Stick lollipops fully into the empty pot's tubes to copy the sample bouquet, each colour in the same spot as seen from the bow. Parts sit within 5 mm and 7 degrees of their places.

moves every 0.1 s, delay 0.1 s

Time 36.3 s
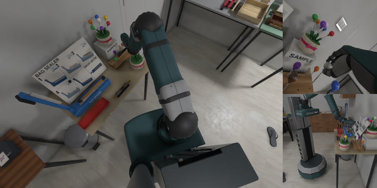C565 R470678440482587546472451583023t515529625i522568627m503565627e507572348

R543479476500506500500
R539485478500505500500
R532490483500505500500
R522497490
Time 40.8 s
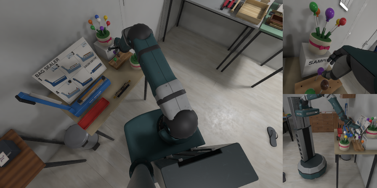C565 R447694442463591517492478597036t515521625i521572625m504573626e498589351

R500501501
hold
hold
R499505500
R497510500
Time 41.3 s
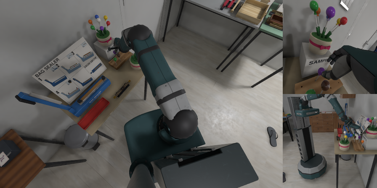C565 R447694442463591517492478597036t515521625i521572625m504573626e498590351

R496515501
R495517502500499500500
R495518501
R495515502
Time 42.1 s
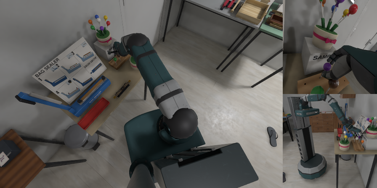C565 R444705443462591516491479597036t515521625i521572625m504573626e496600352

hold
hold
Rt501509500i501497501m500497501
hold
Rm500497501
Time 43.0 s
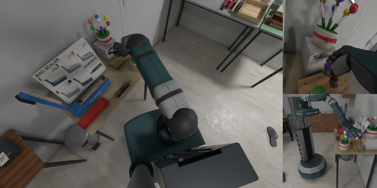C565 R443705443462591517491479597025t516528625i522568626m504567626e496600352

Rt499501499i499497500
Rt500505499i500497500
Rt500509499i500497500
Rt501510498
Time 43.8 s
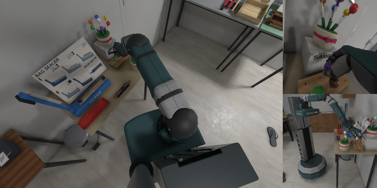C565 R443705443462591517491479597024t515528624i521567627m504566627e496600352

R502475500501500500500t500507499
R503467500502500501500t500510498i500496499
R507459497504501502500t500511498
R512454494506502504500
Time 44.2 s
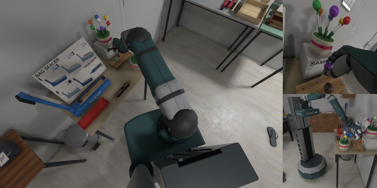C565 R445691442461590520492475597023t515529625i522567627m504566627e497588350

R520455489507503505500
R527461483508504505500
R535471478509504505500
R541481474509505505500
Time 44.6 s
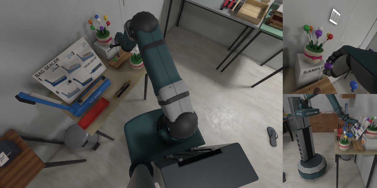C565 R456675437456584532499464593023t515529625i522567627m503566627e503571346

R545490471509506505500
R545497470509506505500
R545502469508506504500
R545505470507506503500
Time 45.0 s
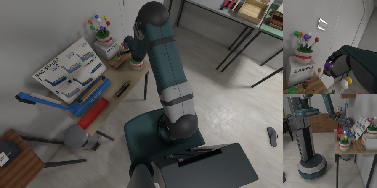C565 R474671425454576546510452587023t515529625i522567627m503566627e510565345

R545508470506507503500
R544510470505507502500
R539510474503506501500
R532509479502505501500
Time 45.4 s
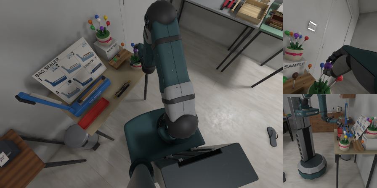C565 R492674413457571556519447582023t515529625i522567627m503566627e516567347

R521508487501504501500
R511507494501502500500
R504505499
R501503501
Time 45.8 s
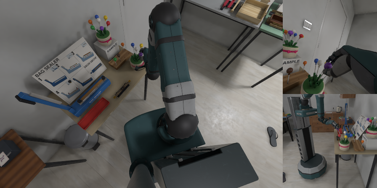C565 R498677410458570559523446581023t515529625i522567627m503566627e518569349

hold
R500501500
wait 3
R500502500499500500500
R499504500498500500500
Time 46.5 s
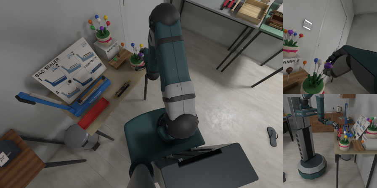C565 R498677410458570558523446581023t515529625i522567627m503566627e518570350

R498506501
R498506502
R499508504
R498510505500500499500
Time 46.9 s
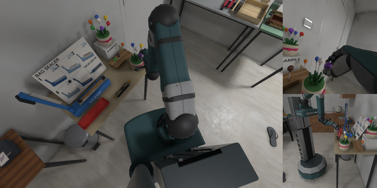C565 R497680410458571557522447582023t515529625i522567627m503566627e518571350

R498512505
R497513506
R497513505500500500500
R498511505
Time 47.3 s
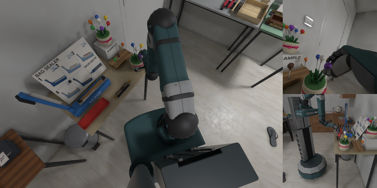C565 R496685413458571557522447582023t515529625i522567627m503566627e517577353

R499508503
R499504502500500500500
hold
R500501500
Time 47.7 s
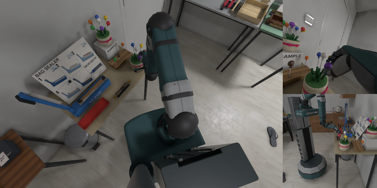C565 R496688414458571557521447582023t515530625i522567627m503566627e516579354

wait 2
Rt500500499i500498499m500498499
Rt500499500i500499500m500499500
Rt500498500i500502500m500502500
R500500500t500497500i500505500m500505500
R503495496t500492499i500509499m500510499
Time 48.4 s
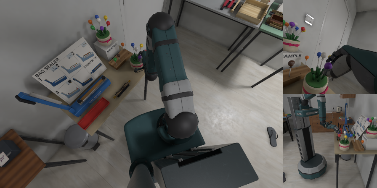C565 R496688414458571557521447582027t515527625i522569627m503568627e516579354

R504489493t500493499i499505499m500505499
R499486493500499499500t500496499i499501499
R490487496500497498500m501498500
R474490505501494495500t501501500i500498500
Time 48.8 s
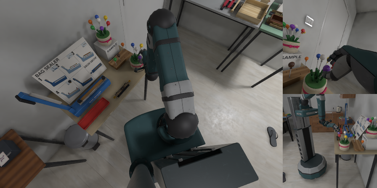C565 R495683412458572556519447582038t514521624i521573625m504573626e516574352

R461492513501491492500m501499499
R455495523501489489500
R455499530501489487500
R459504535502490485500
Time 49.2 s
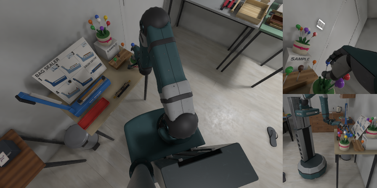C565 R478682420462577552500444583036t515522624i521572626m505572625e509573349

R464506539502491484500
R469509542503492484500
R474512544503493484500
R478516546503493484500
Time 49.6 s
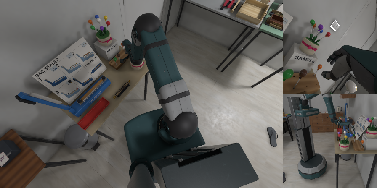C565 R465686437474582551477444579036t515522624i521572626m505572625e504581351

R482517547503494484500
R488517543503495487500
R493515535502497491500
R497511524501499495500
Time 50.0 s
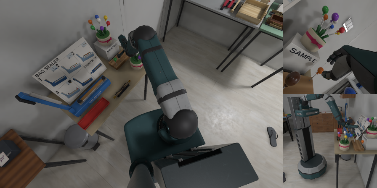C565 R459693455486584552461447575036t515522624i521572626m505572625e502595354

R499508515501499497500
R500505508
R500503504
hold
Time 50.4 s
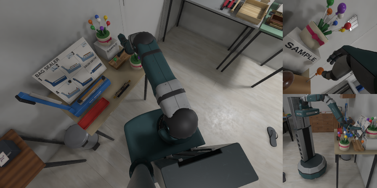C565 R459695459488584553459448575036t515522624i521572626m505572625e502601355

hold
hold
R500504502
R500509504
